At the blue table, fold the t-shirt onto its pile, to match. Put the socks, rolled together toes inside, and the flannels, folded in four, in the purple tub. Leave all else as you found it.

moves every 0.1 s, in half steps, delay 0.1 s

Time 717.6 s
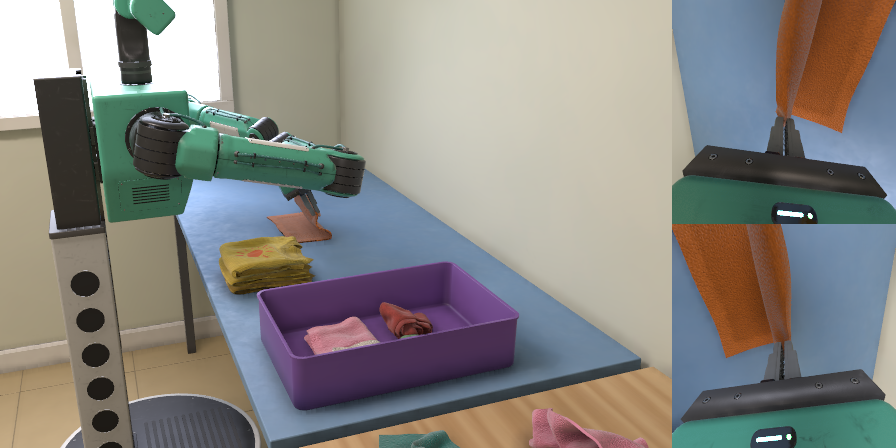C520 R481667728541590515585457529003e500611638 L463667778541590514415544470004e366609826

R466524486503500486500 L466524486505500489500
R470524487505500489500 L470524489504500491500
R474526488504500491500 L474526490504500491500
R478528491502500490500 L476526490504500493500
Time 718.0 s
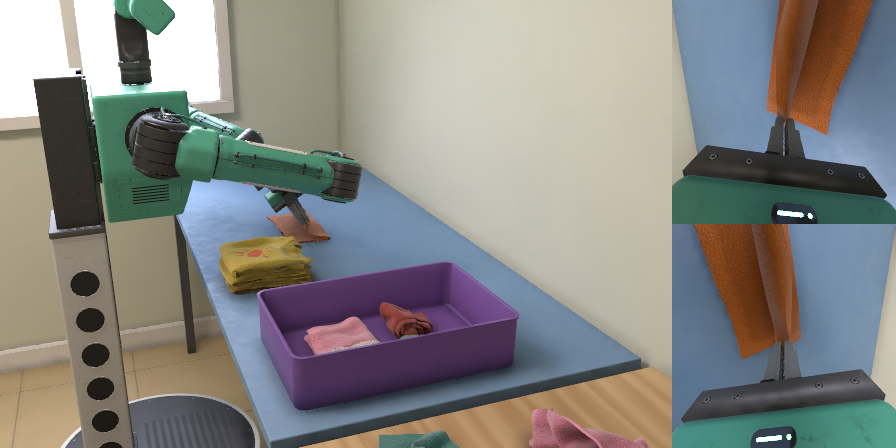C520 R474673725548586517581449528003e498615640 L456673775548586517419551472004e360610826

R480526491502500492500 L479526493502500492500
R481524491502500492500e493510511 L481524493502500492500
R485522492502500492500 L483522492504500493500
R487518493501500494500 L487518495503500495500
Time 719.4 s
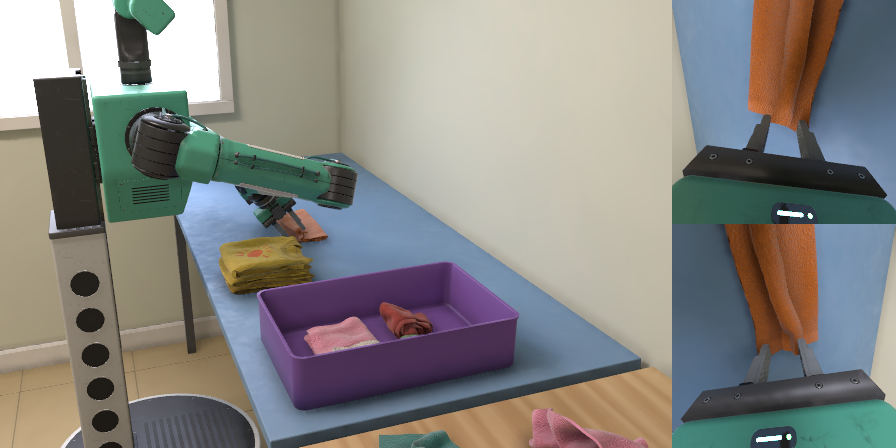C520 R469679723554582519577443527040e496619643 L451679774554582518422557473040e355611825

L497492497
R499496498
R499496498
hold
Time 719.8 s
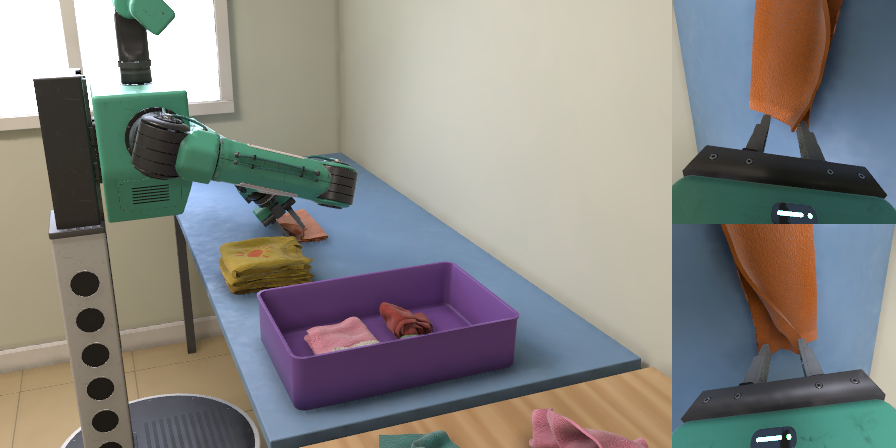C520 R469679723554582519577443527040e496618643 L451678774554582518422557473040e355610825

hold
hold
hold
R495500497499500504500 L491498494499500504500
R489502493498500510500 L483498492498500508500
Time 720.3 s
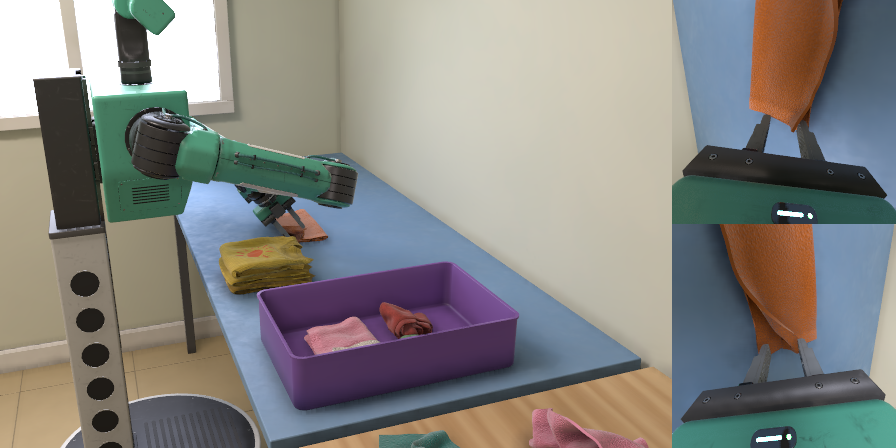C520 R468679723553583518578444527040e496618643 L450678773553583518422556473040e355610825

R483502492497500514500 L480496491498500510500
R478502491494500515500 L476496490497500512500e504490501
R474500490494500517500 L472496489497500514500e503486503
R472500489493500519500 L470496487494500515500
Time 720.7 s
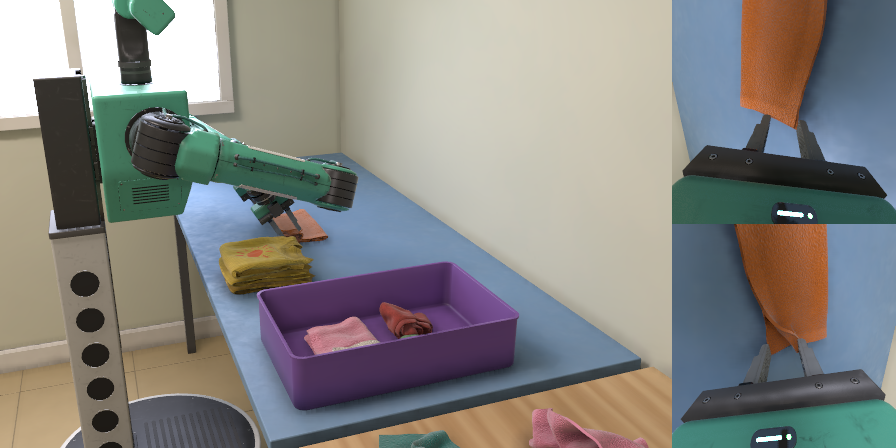C520 R464679722544589515584454529040e496620641 L445678772546587516417548472040e355608826

R466498486493500519500 L466494486494500517500
R461496484493500521500 L466492486494500517500
R461494484493500519500 L468490488494500515500
R464492485494500517500 L470486489496500516500
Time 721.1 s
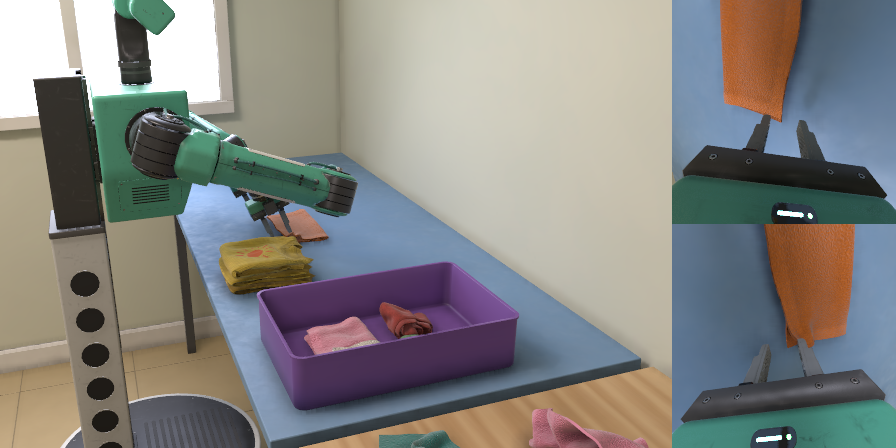C520 R456679719530595510590468531040e495623640 L438677769535593512412537470040e354606826

R470480489496500516500e502496500 L476478488497500514500
R476470490497500512500e504490501 L480472489495500513500
R483464492498500508500 L483472492495500511500
R487464493499500506500 L485474492498500510500
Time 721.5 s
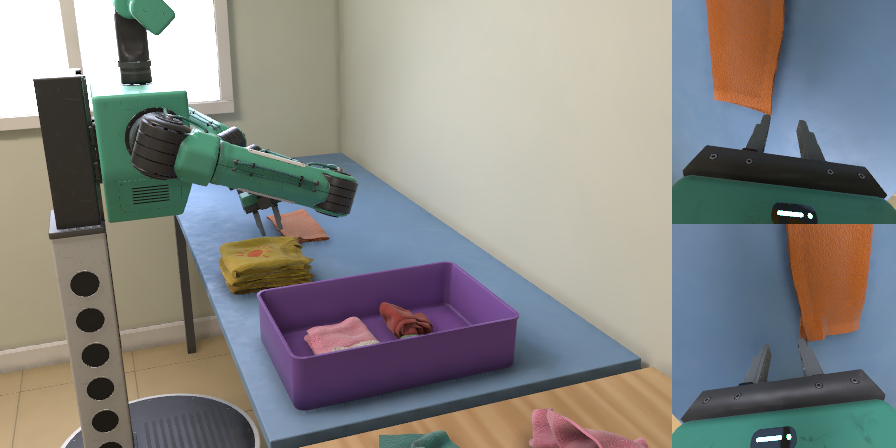C520 R451673717521597508592477532040e496622640 L434672767525596509409527469040e354603826

R491478496 L491484496
hold
hold
hold
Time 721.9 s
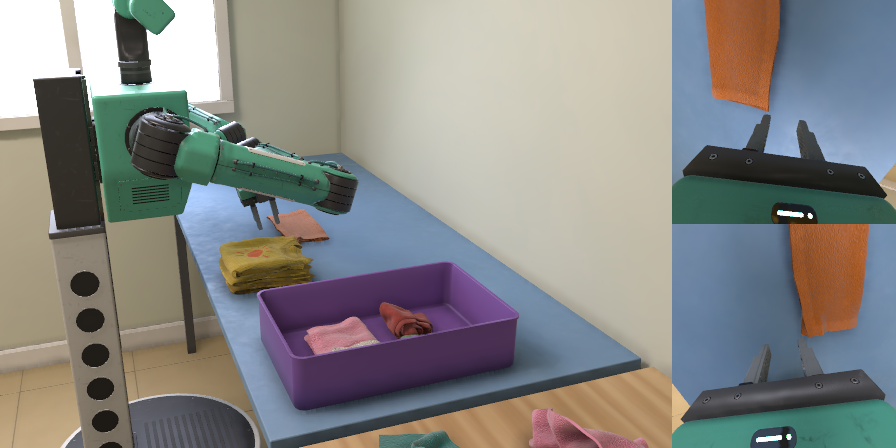C520 R450671717520598507592479532040e496621641 L433670767523597508408525469040e354603827

hold
R500496500500506502504 L495492503500500502510
R501492502499512504509 L494486509498498501522
R502488507501516504500 L490484514498498501500
R502486509503518505507 L490484514500498502514
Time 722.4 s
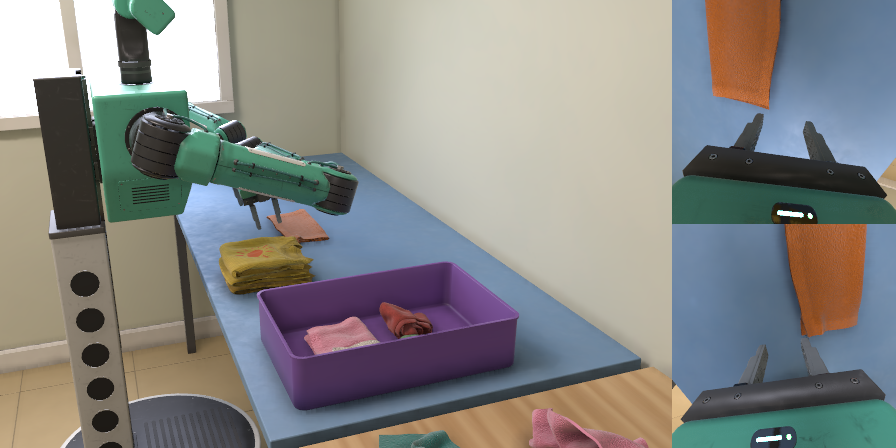C520 R450670718518598506594481526049e495622641 L432668769522597507408523468062e351600827

R502488509502520507500 L490480516499498504500
R504488509501520506507 L488478518499498504516
R504488511501522506500 L485476519499498504500
R503488513502526507509e500490510 L485476519497498503518
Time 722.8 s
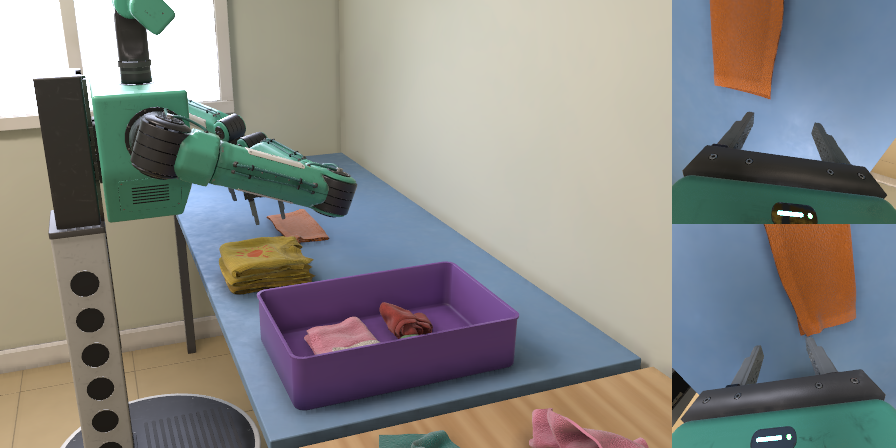C520 R451667720515599504598485512063e494623643 L429664773519598507408521466092e346596826

R505490515502526507500e502488509 L484474523497498503500
R506494516502526507500 L484474525499498504500
R506496518501530506500 L481472526499496504500
R507498522501534506500 L479470528497496505500
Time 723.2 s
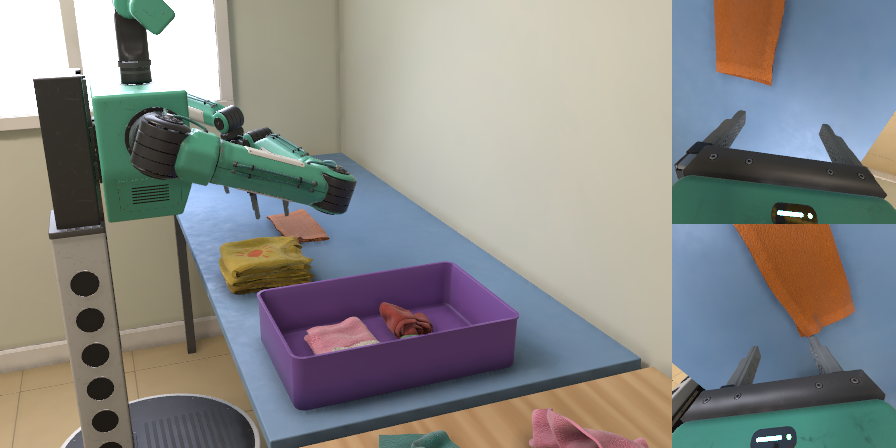C520 R453666724510599503599490491072e494623645 L426659779516598506408517464110e339590825

R507500524501534504500e495492519 L476470531497494505500
R508500527501534502500e501476523 L476470531499494504500
R511500531501536502500e496484524 L476468533499494504500
R511500531501536504500 L474468533497494505500
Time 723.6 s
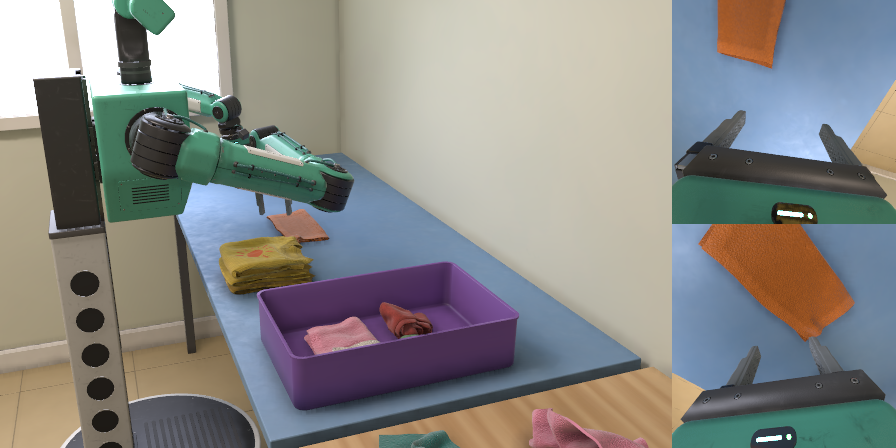C520 R455666730507600501594493465072e493620649 L421653786513599504409514460110e329584822

R511502531501536504500 L474468533497494505500
R511502531501536504500 L473468535499494504500
R511502531501536504500 L472468532499494504500
R509504531501536504500 L474468531499494506500
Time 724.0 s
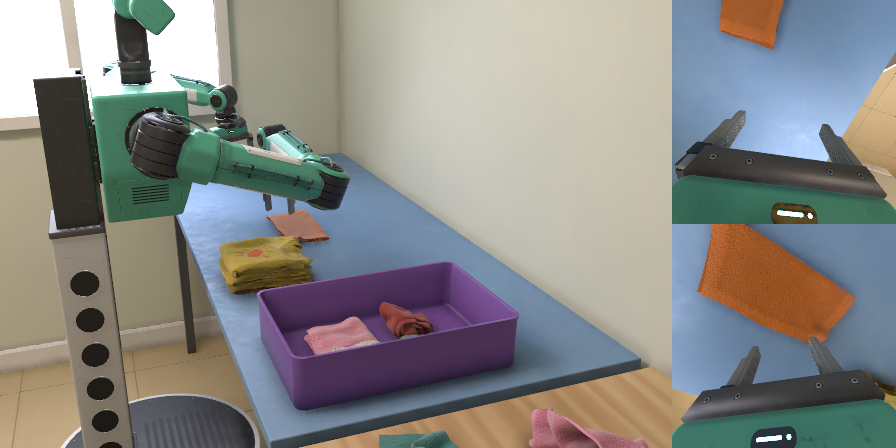C520 R458667738504600499580497441072e490622654 L416646794509600503411510456110e321578818

R510504527501534504500 L476470531499494506500
R510504525501532502500 L478472530499494504500
R509504521501530502500 L479472526499496504500
R508506518501528502500 L480474522499496504500
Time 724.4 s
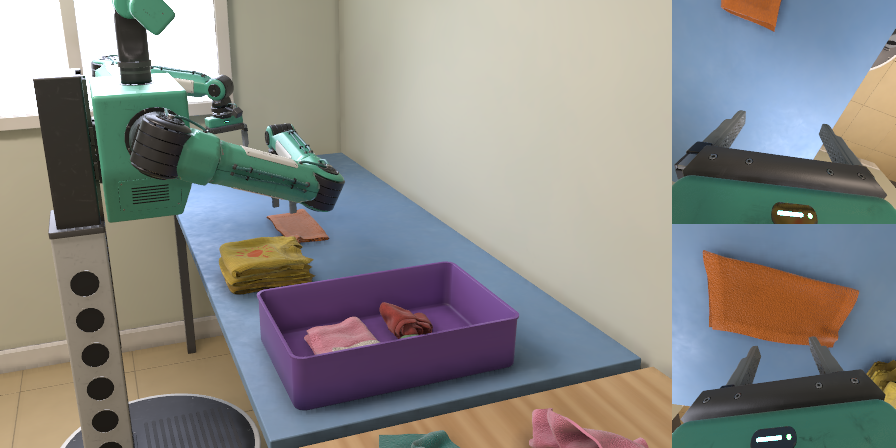C520 R460668744501600499563499422072e487625658 L411640801506600502413506452110e315575815

R506510518502524500500 L483476519497494503500e489502493
R506514516500520498500 L485478519499494504500
R505516512500518498500 L486478517499496504500
R504518509500518500500 L486480515499496504500
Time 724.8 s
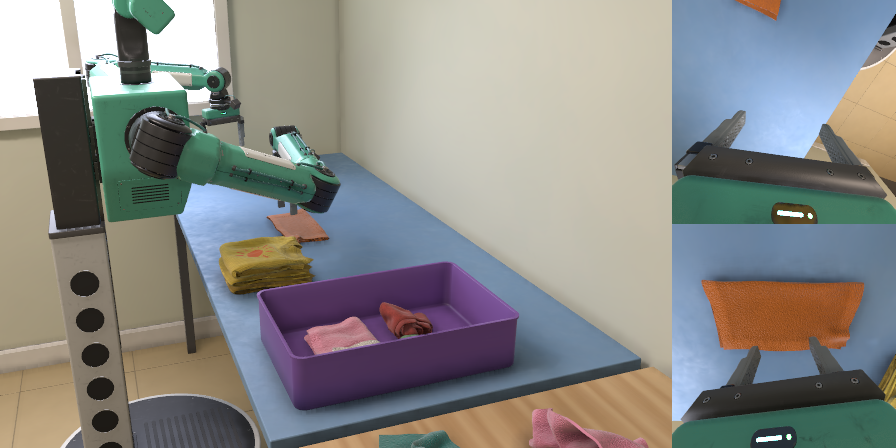C520 R462671749500600499548499412072e484626660 L407635806503600501414503449110e313575813

R504516509500516500500 L489480512500496502500
R504516509502514500500 L491484512500496502500
R504514507502514500500 L491486510
R503512505500512500500 L492486508500498502500
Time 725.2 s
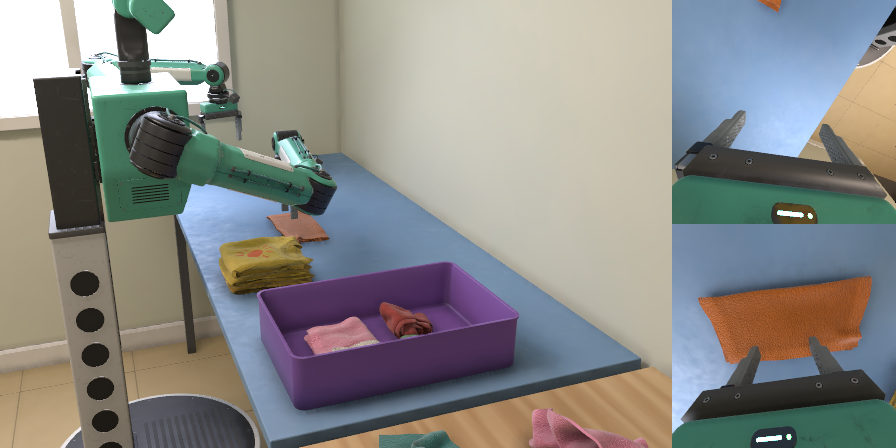C520 R463675751500600500537500407072e482629661 L405632810501600500416501446110e311574812

R501506502
hold
R499498498 L499498498
hold
R499500498
R500508498
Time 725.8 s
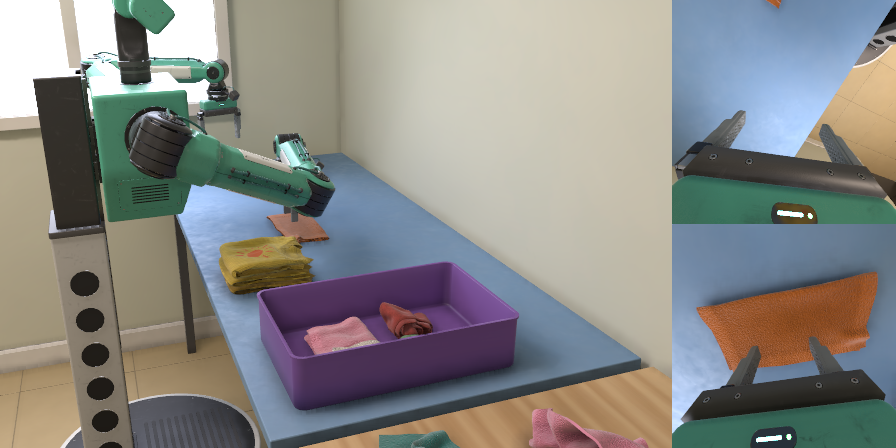C520 R463677752500600499533500406072e481629662 L405630811500600500416500446110e311574812

R501518496
R501524496e499504498
R501522496
R501512496
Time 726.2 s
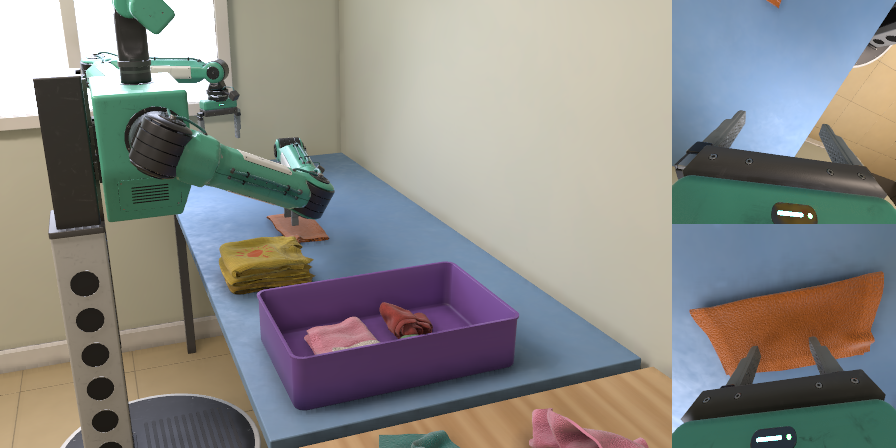C520 R464681752500600499533500406072e481630661 L405630811500600500416500446110e311574812

hold
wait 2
R499500498
R499502498
R499504498
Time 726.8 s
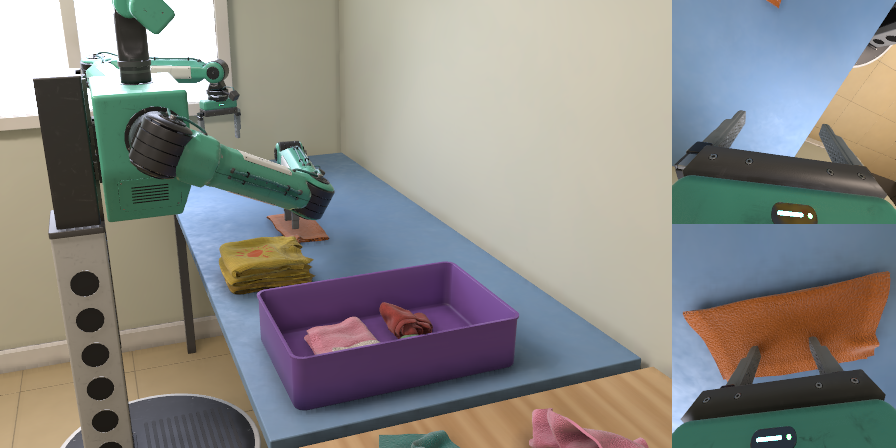C520 R464683751500600499533500406072e481631661 L405630811500600500416500446110e311574812

R500504498
R500504498
R499504498
R499502498500500498490
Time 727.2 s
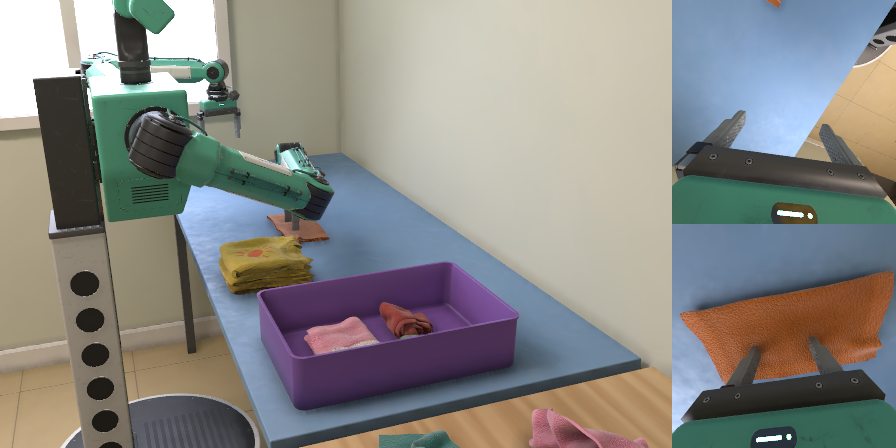C520 R464684751500600499533500406072e481631661 L404630811500600500416500446110e311574812

R499502498500500498490
R499502498500500500490
hold
R499504498
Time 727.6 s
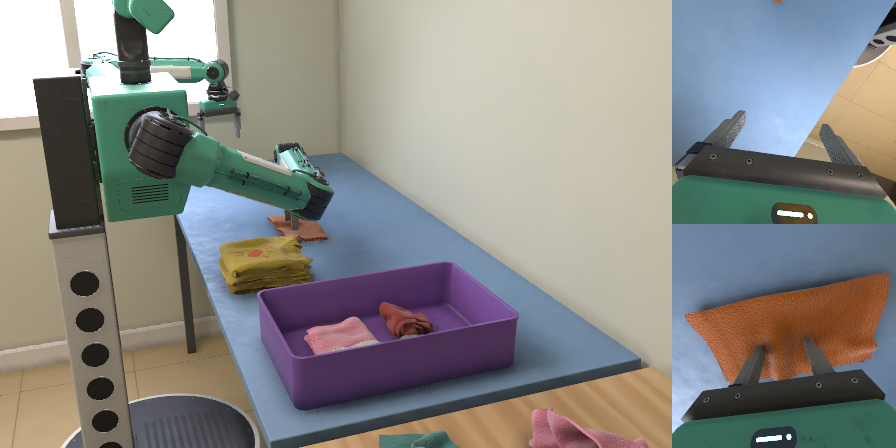C520 R464684752500600500533500406055e481631661 L404630811500600500416500446110e311574812

hold
R500502498500500500490
R500502498500500500490
R499504498500502500503
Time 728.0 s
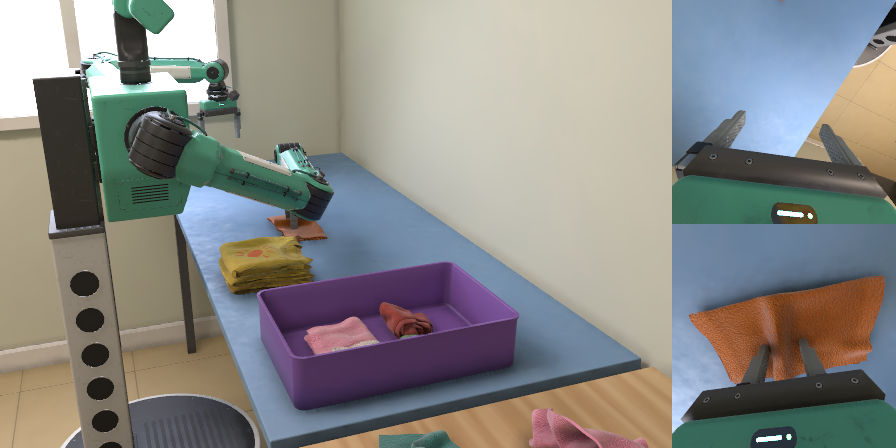C520 R464684752500600500533500406045e481631661 L404630811500600500416500446110e311574812

hold
R499502496500500500490
R499502496500500500490
R499504498500500500500
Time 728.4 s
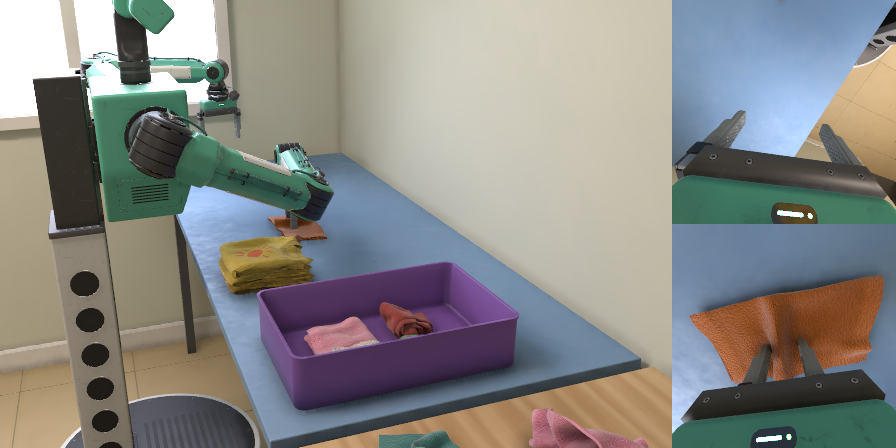C520 R464684751500600500533500406038e481631661 L405630811500600500416500446110e311574812

hold
R499504498500500500492
hold
R499502498
hold
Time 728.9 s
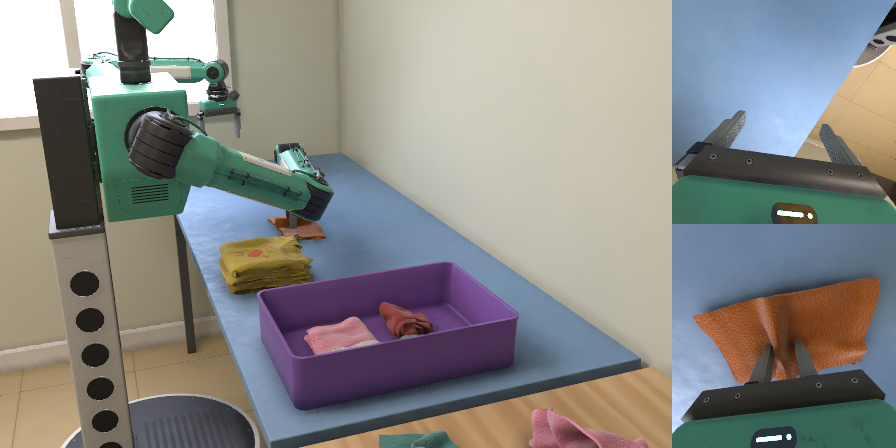C520 R464684752500600500533500406031e481631661 L404630811500600500416500446110e311574812

R499504498500500500490
R499504498500500500490
R499504496500500500503
hold
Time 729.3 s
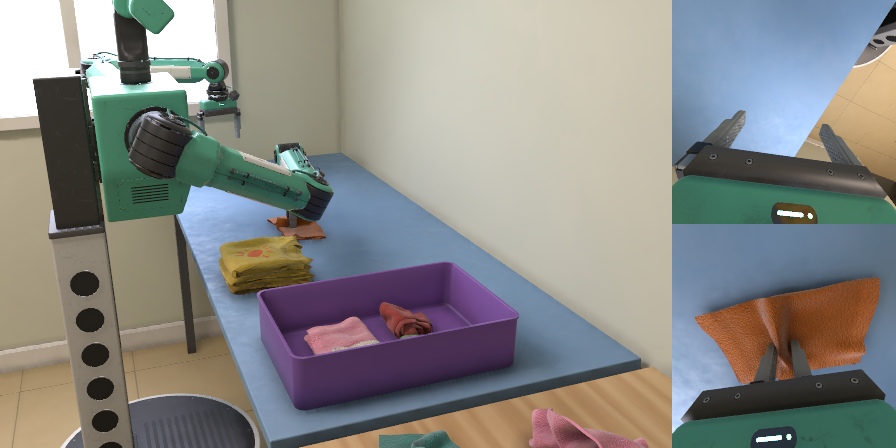C520 R464684752500600500533500406025e481631661 L404630811500600500416500446110e311574812

R501502496500500500490
R501504496500500500490
hold
hold
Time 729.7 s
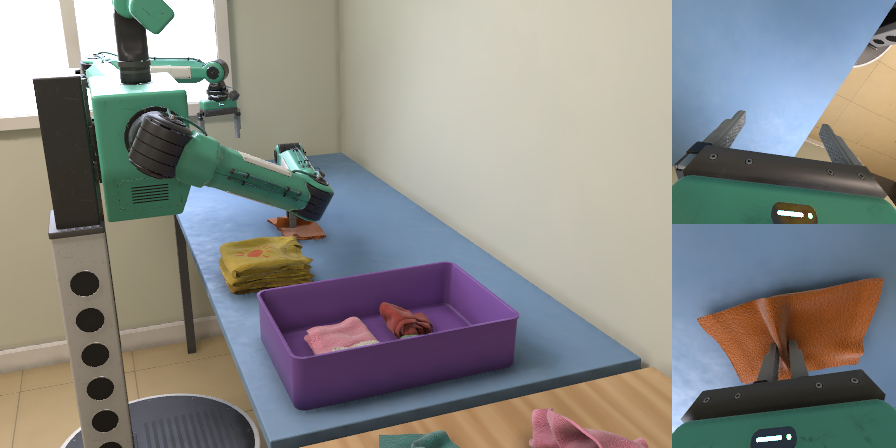C520 R464684752500600500533500406016e481631661 L404630811500600500416500446110e311574812

R499504496500500500492
R499504496500500500492
hold
hold
R499504496498500500495
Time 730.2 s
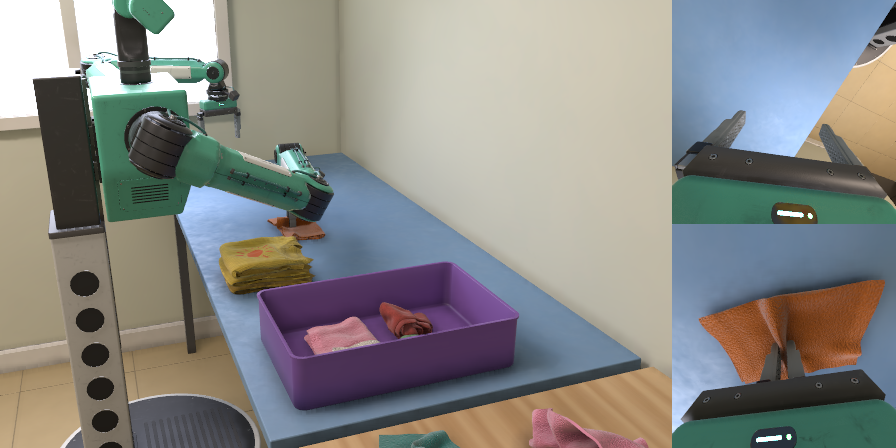C520 R464684752500600500533500406010e481632661 L405630811500600500416500446110e311574812

hold
R499504498500500500500
hold
hold
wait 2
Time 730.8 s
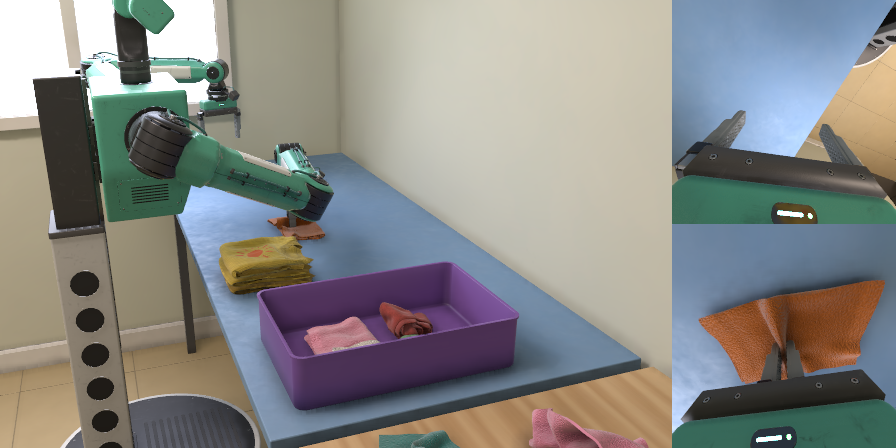C520 R464684752500600500533500406009e481631661 L404630811500600500416500446110e311574812

hold
R499484498
R499468496
R499460496
R499456496
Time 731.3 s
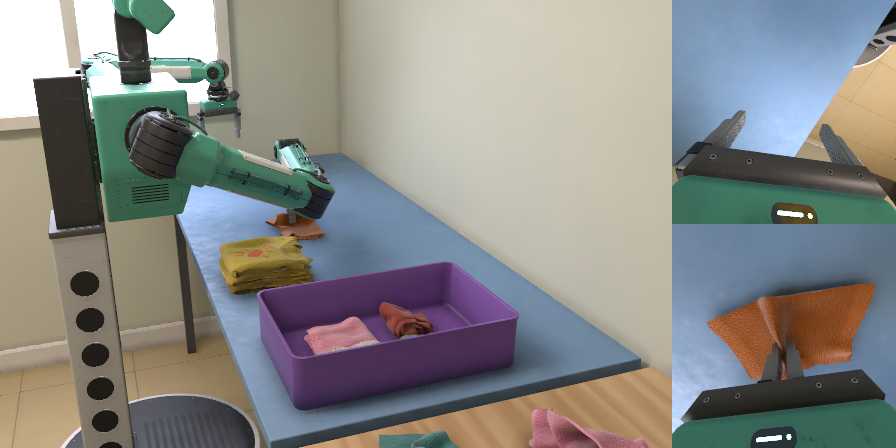C520 R464678751500600500533500406008e482630661 L405630811500600500416500446110e311574812

R499450498
R500448498
R501448496
R499448496e511470507
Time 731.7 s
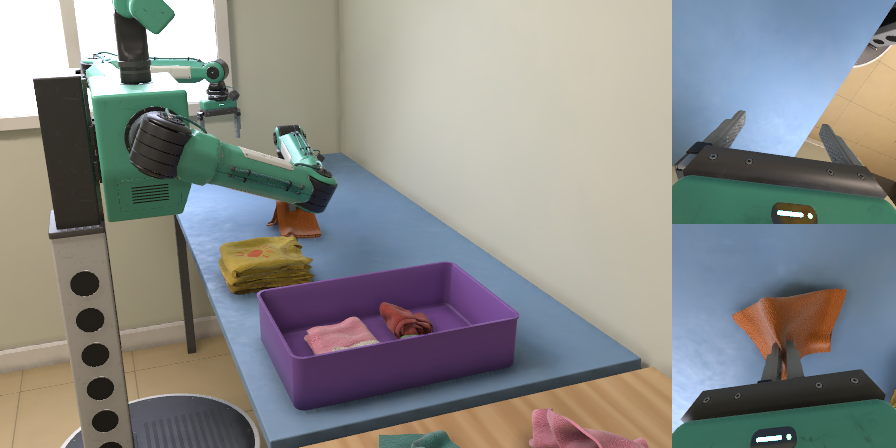C520 R464668751500600500533500406008e483625662 L405630811500600500416500446110e311574812

R501446494e517456506
R502442492500502500500e520448503
R505440487500504500500e521446497
R507436481500506500500e524440493
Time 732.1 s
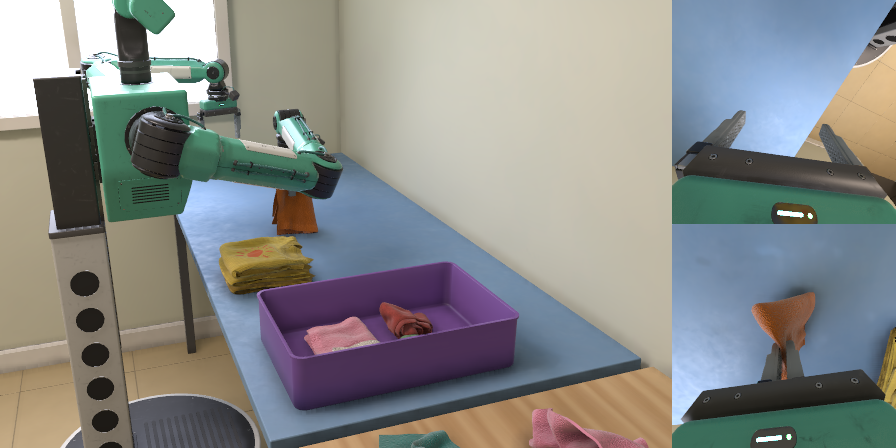C520 R465656750500600500531500405008e488615662 L405630811500600500416500446110e311574812

R510434474500506500500e528436484
R512434466500506500500e530432476
R516438461500506500500e528444470
R517442457500506500500e527444463
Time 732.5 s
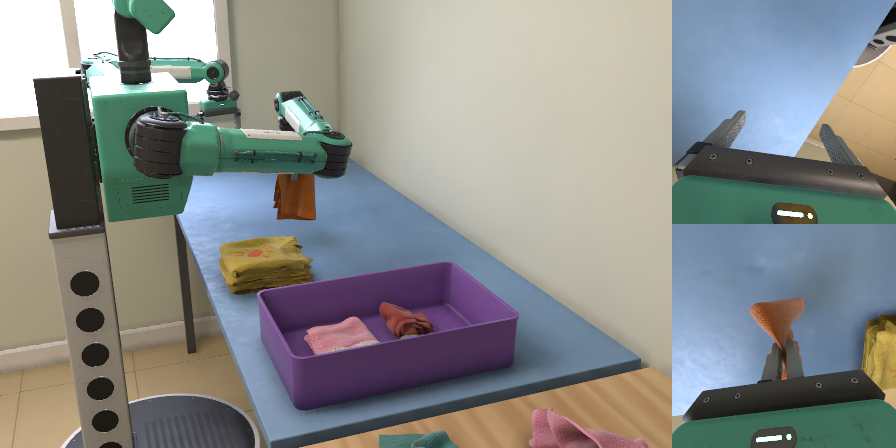C520 R468642743501600500527500404008e495601656 L405630811500600500416500446110e311574812

R519452453500510500500e526446461
R522460452500512500500e522464458
R523466448500516502500e519484457
R526468443500520500500e520472449
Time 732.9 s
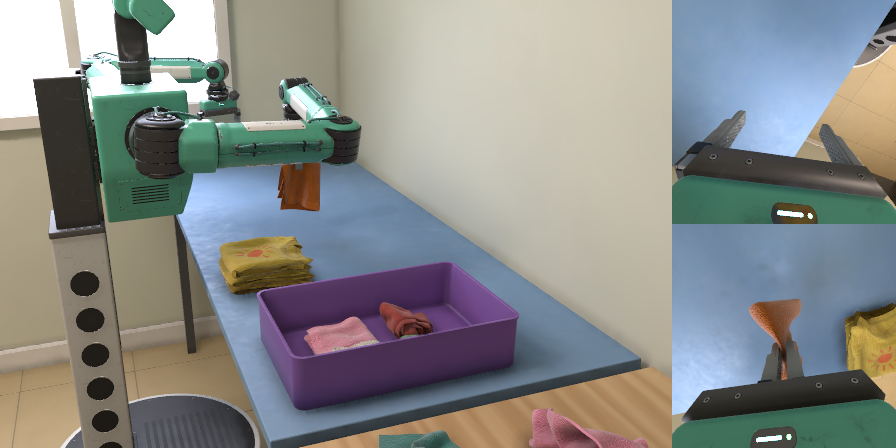C520 R472633733500600500519500402008e500593646 L405630811500600500416500446110e311573812

R530470433500520500500e523454438
R534472428500520500500e523466429
R537472424500520500500e517484428
R540476421498522500500e516492424
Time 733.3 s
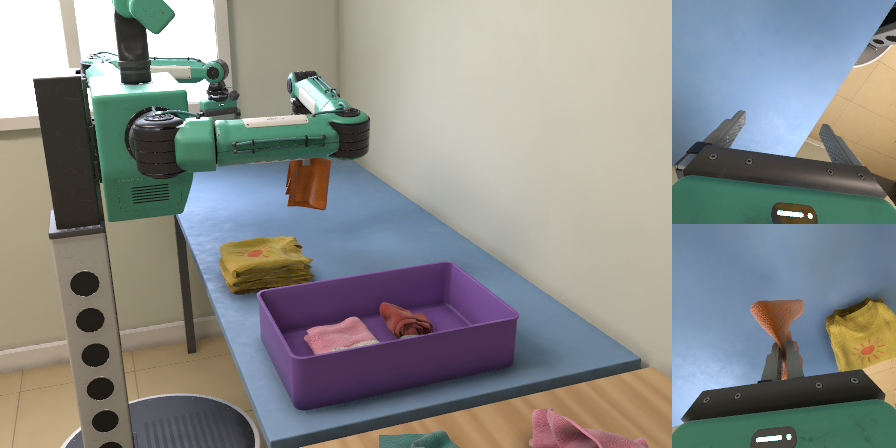C520 R480627718500600500505500400008e505586630 L405630811500600500416500446110e311574812

R540478417498522500500e511492418 Le501502502
R541480415500522500500e508492414
R543484416500522502500 Le503506503
R542486418500522500500
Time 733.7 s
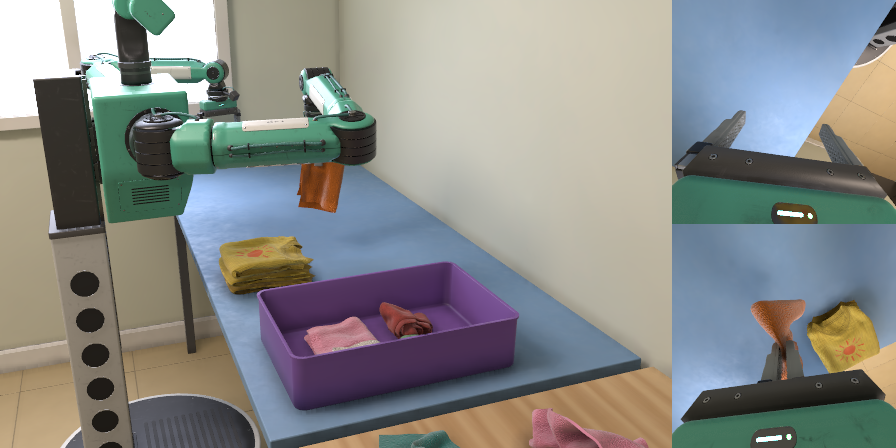C520 R489623700500600500488500401008e507584611 L404630811500600500416500446110e311574812

R542488420500522498500
R542492420500524498500
R542492420500524498500
R544492420503522497500
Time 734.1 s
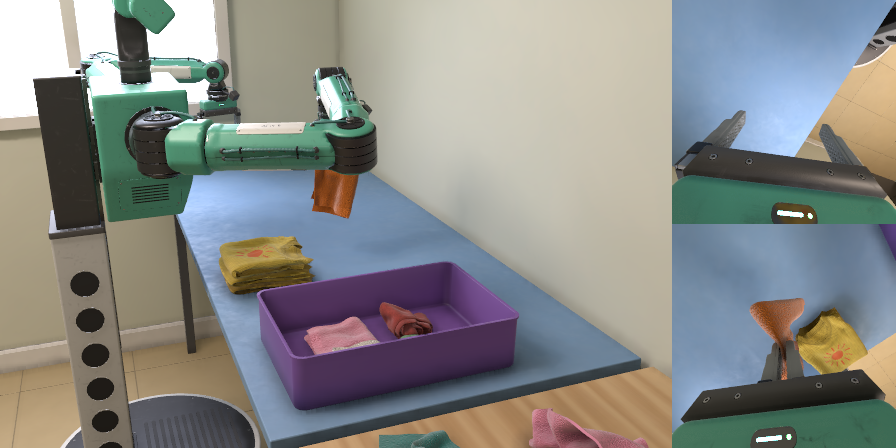C520 R498621683501600501472501404008e505584593 L405630811500600500416500446110e311574812

R546492420503524497500
R543494424503522497500
R524496452500514498500
R506498483
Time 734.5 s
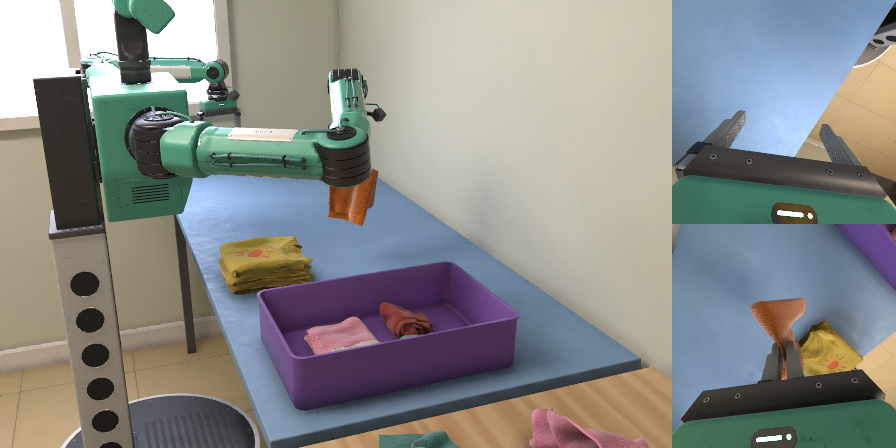C520 R507620669504600503458504409008e501585578 L405630810500600500416500446110e311574812

R500498500
hold
hold
hold
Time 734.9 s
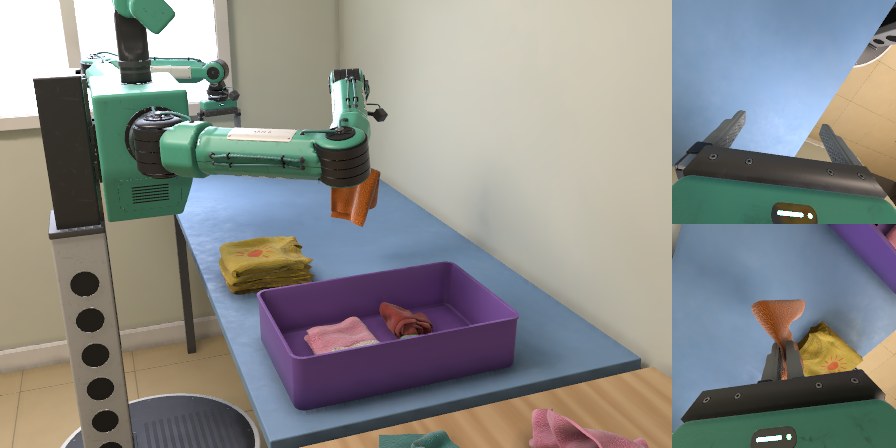C520 R507620669504600502458503409008e501585578 L405630811500600500416500446110e311574812

R497498495
hold
hold
hold
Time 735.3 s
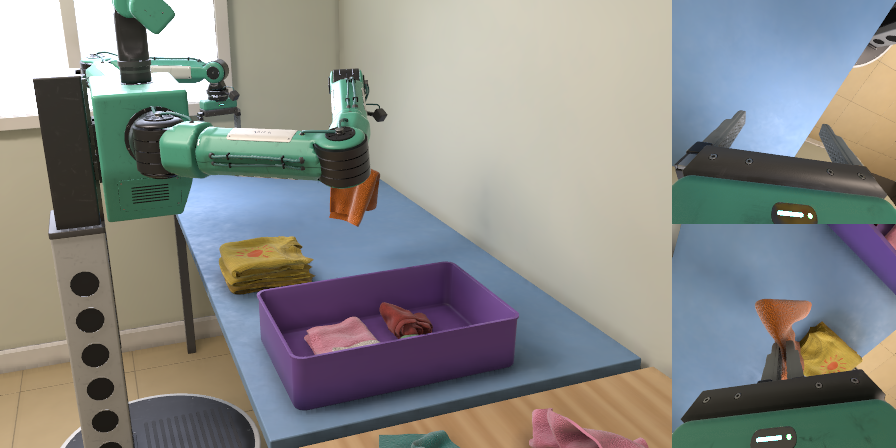C520 R507620669504600502458503409008e501585578 L405630811500600500416500446110e311574812

hold
hold
hold
hold
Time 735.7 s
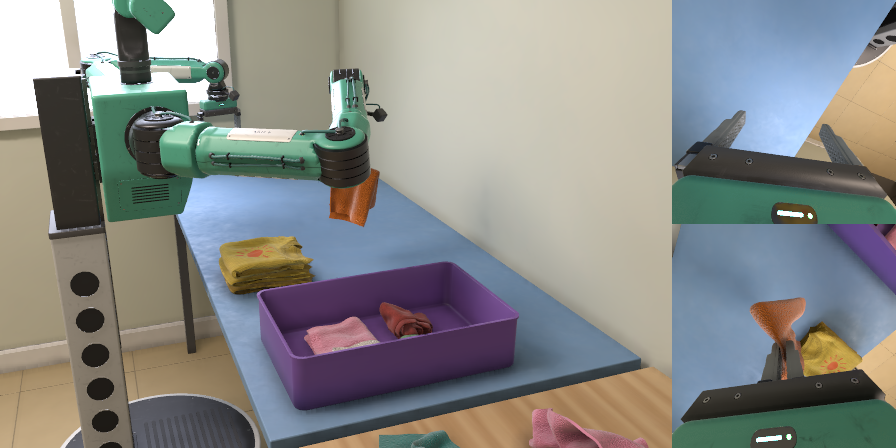C520 R507620669504600502458503409008e501585578 L405630811500600500416500446110e311574812

hold
hold
R519496463502512499500
R539494431503522497500
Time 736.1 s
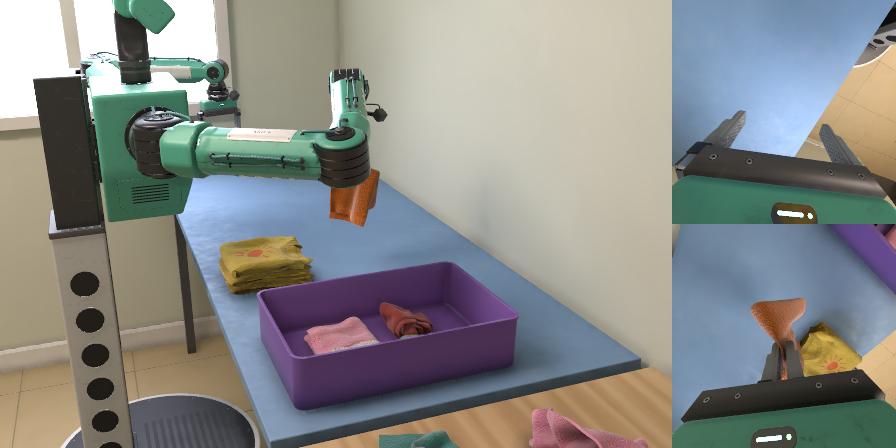C520 R508620666504600502455504411008e500585575 L405631811500600500416500446110e311574812

R547494415505524497500
R547494417503524497500
R548494421503524497500e467498441
R547496423503524497500e466492445
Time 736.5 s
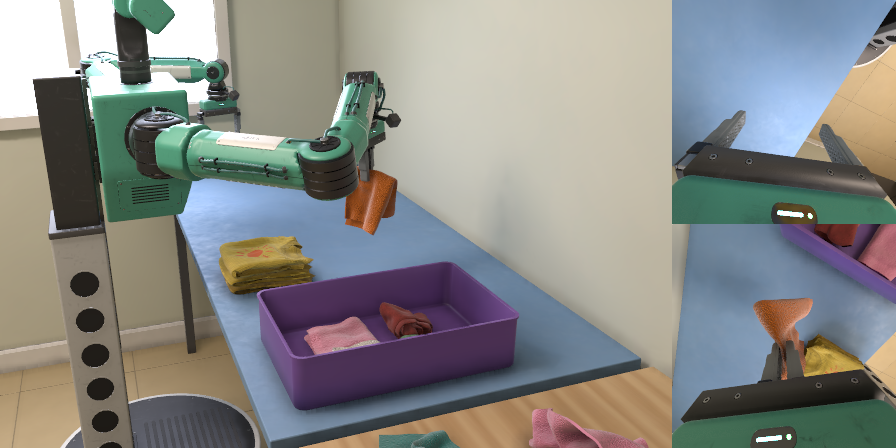C520 R519619649507600504441507420008e493586560 L405630811500600500416500445110e311574812

R546496420503524497500
R544496420501524496500
R543496422501524496500
R543496424503522497500
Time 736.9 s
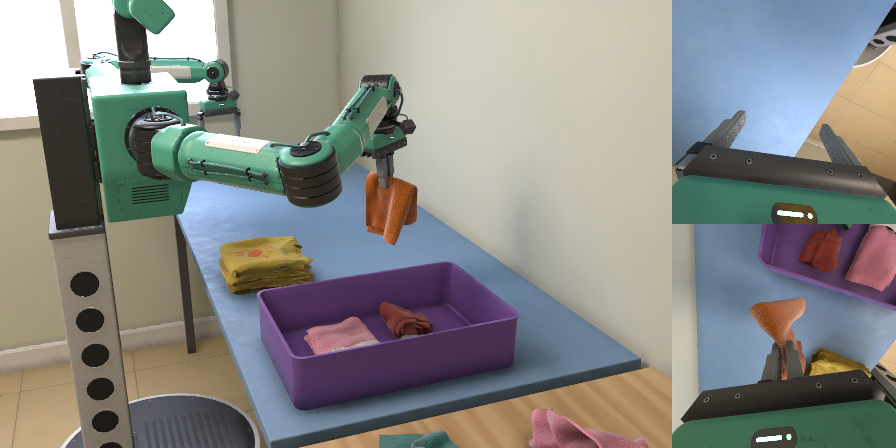C520 R529618632510599504428510432008e485586549 L405630811500600500416500446110e311574812

R543496424503522497500
R541498425503522495500
R541498425503520495500
R539500423504516493500
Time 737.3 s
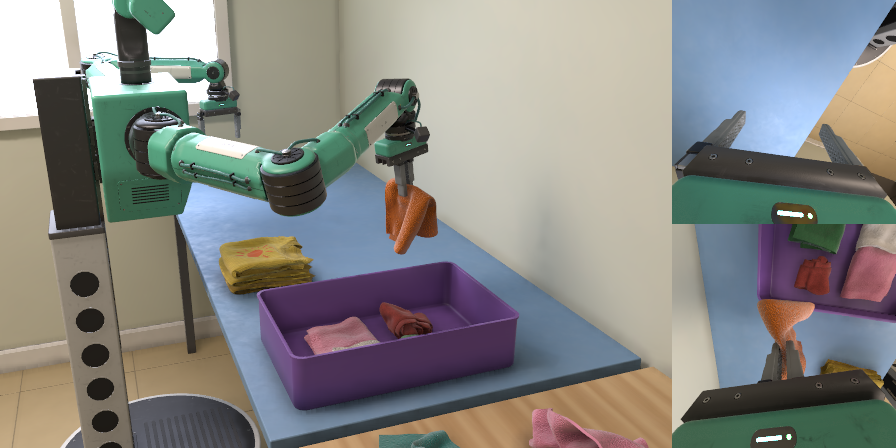C520 R538618615513599505418514444008e478587541 L405630811500600500416500446110e311574812

R540500421506514493500
R540500421506512491500e467498467
R540500421504512491500e468496472
R540502421504512491500e471500477
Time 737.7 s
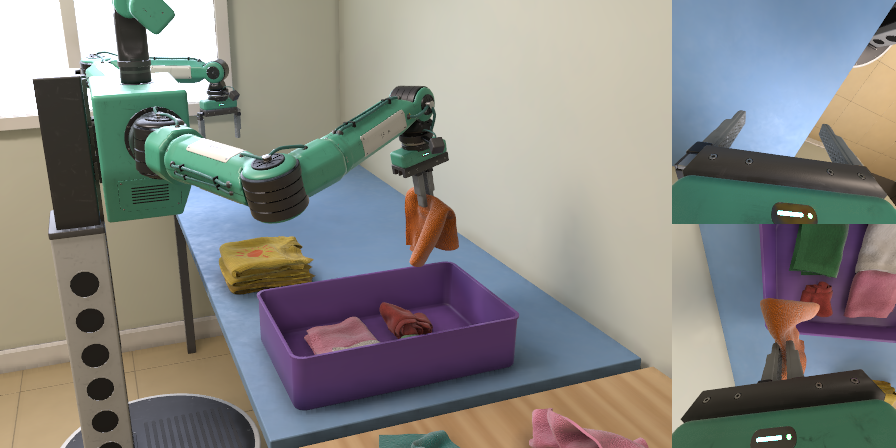C520 R548618598520598507415521452008e471586534 L405630811500600500416500446110e311574812

R537504424506512493500e474502479
R536504428506512493500
R532504436504510491500
R529504441504510491500
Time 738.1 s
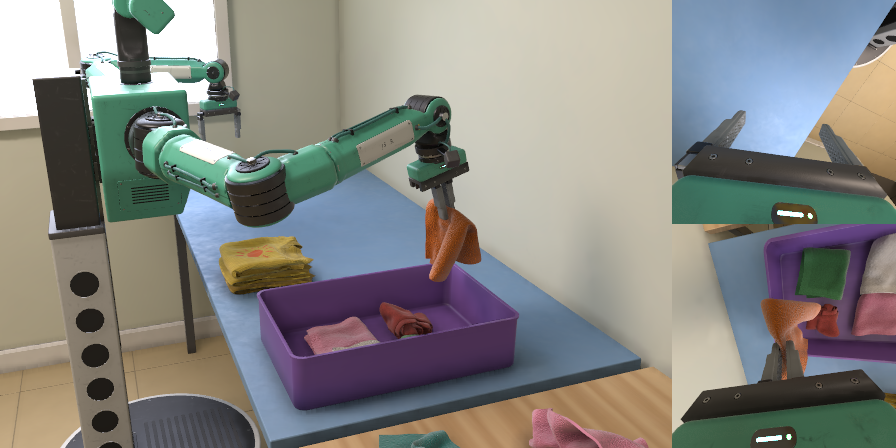C520 R556620583525596509412527460008e466587530 L405630810500600500416500446110e311574812

R525504446506510493500
R521504456506510493500
R517506463504510493500
R514510468504508491500
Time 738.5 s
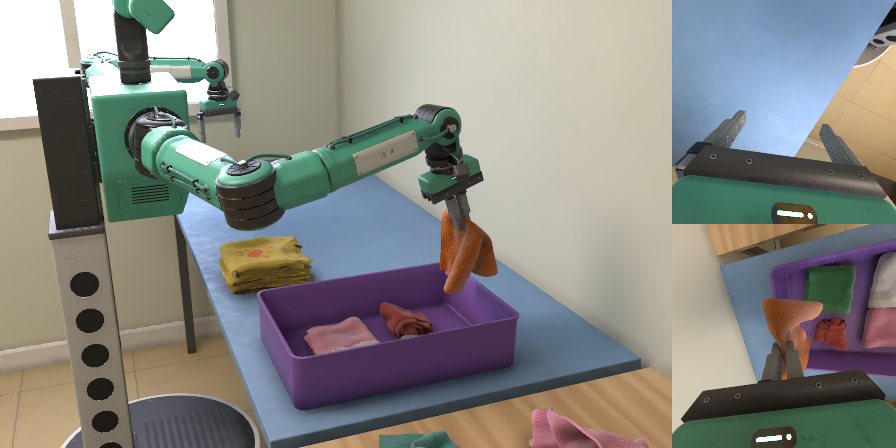C520 R561621573531595511411532467008e463588527 L405630810500600500416500446110e311574812

R512516476505504489500
R509526480505502489500
R509536481503502488500
R506544483503502488500
